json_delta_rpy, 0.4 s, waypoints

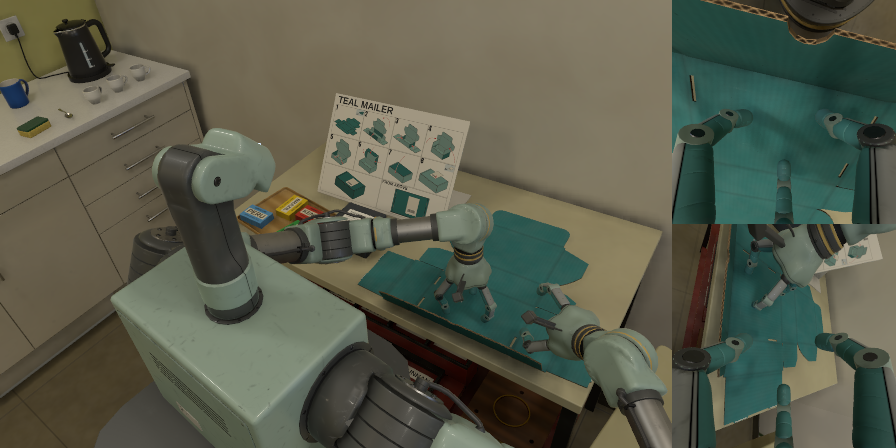R 525 -202 143, 54 64 -55, 84 -36 41, 80, tips 0 -48 146, 41 24 146, -42 24 146. L 558 -23 28, 1 -4 -100, -73 68 -4, 80, tips 0 48 147, 41 -24 146, -41 -24 147. Base. Camera -177 -408 951, 53 56 -63, 66 -74 -11

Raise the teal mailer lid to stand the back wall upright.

{"right": {"position": {"x": 66.7, "y": -21.0, "z": 1.1}, "rotation": {"roll": 8.9, "pitch": 2.5, "yaw": 6.1}, "thumb": {"thumb_x": 0.0, "thumb_y": 0.3, "thumb_z": 0.0}, "index": {"index_x": 0.2, "index_y": 0.2, "index_z": 0.0}, "middle": {"middle_x": -0.1, "middle_y": 0.1, "middle_z": 0.0}}, "left": {"position": {"x": -56.9, "y": -8.0, "z": -2.0}, "rotation": {"roll": 2.4, "pitch": 1.1, "yaw": -13.2}, "thumb": {"thumb_x": 0.0, "thumb_y": -0.4, "thumb_z": -0.3}, "index": {"index_x": 0.3, "index_y": -0.3, "index_z": 0.0}, "middle": {"middle_x": -0.1, "middle_y": -0.6, "middle_z": 0.0}}}
